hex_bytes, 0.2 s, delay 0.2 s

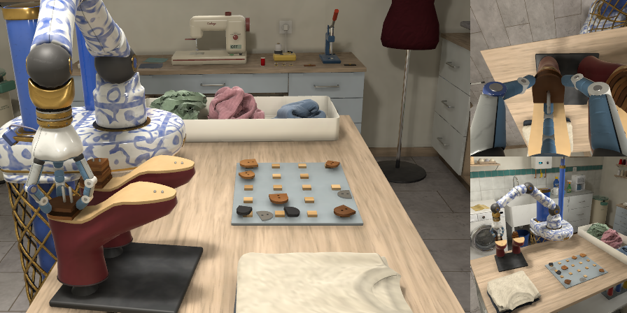R -327 431 919, -5 100 1, 64 2 77, 50, tips 0 -33 146, 28 16 146, -29 17 146. Base. Camera 637, -1 36 93, 100 2 0

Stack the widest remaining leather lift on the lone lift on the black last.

7FE8008048008008009E18007CD80782781A8077C881F808800800800
